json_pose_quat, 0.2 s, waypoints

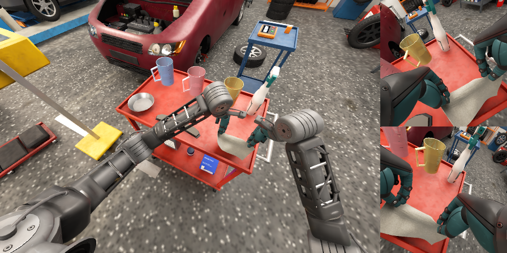R 540 -91 958, -31 15 -94, 95 -4 -32, 0, tips 15 34 125, 24 48 125, 6 51 125, -10 41 62. L 543 38 956, -31 -14 -94, -95 3 31, 0, tips 17 -40 124, 24 -51 125, 6 -51 125, -10 -41 62. Camera 222 32 1444, 48 24 -84, 45 -89 0
{"right": {"position": [0.540, -0.091, 0.958], "rotation": [0.166, -0.718, -0.673, 0.063], "gripper": 0.000, "thumb": [0.015, 0.034, 0.125], "index": [0.024, 0.048, 0.125], "middle": [0.006, 0.051, 0.125], "ring": [-0.010, 0.041, 0.062]}, "left": {"position": [0.543, 0.038, 0.956], "rotation": [0.164, 0.693, -0.699, -0.061], "gripper": 0.000, "thumb": [0.017, -0.040, 0.124], "index": [0.024, -0.051, 0.125], "middle": [0.006, -0.051, 0.125], "ring": [-0.010, -0.041, 0.062]}}

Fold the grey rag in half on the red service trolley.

{"right": {"rotation": [0.165, -0.718, -0.673, 0.062], "thumb": [0.015, 0.039, 0.124], "index": [0.023, 0.045, 0.124], "middle": [0.006, 0.049, 0.124], "ring": [-0.010, 0.041, 0.061]}, "left": {"position": [0.543, 0.038, 0.957], "thumb": [0.015, -0.042, 0.124], "index": [0.023, -0.050, 0.125], "middle": [0.007, -0.051, 0.125]}}
